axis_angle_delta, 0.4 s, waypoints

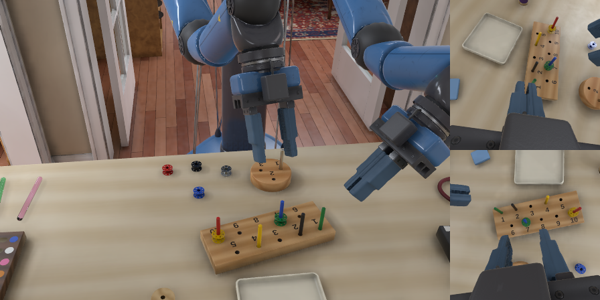R 732 84 132, 46 20 -86, 39 -92 0, 40. L 780 206 110, 30 -64 -71, -90 -43 0, 4. Camera 1280 58 537, -80 -7 -60, -9 100 0

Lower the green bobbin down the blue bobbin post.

right position: -0.6 -0.3 0.8; rotation: -0.46 0.87 0.16 0.3
left position: 0.0 0.0 0.0; gripper: 0.7
